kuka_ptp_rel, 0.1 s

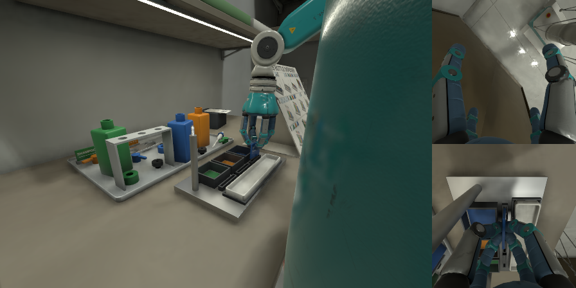R joints 47 121 -74 129 -77 53 68, 247 -493 61, 0 8 -100, -64 77 6, 3, tips 0 -9 123, 8 0 123, 0 8 123, -9 0 122. L joints 85 96 -58 114 -66 103 -48, 358 397 277, 0 0 -100, 0 -100 0, 126, tips 0 73 123, 73 0 123, 0 -73 123, -73 0 123. Torso joints 474. Base. Head -60 20. Camera 123 -80 218, 47 -81 -35, -86 -51 0

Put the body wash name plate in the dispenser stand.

R: PTP_REL {A1 -0.18, A2 0.00, A3 -0.20, A4 0.00, A5 -0.17, A6 -0.31, A7 -0.06}
R: GRIP(0.0)
R: SET_middle({middle_x 0.0, middle_y 0.0, middle_z 1.0})
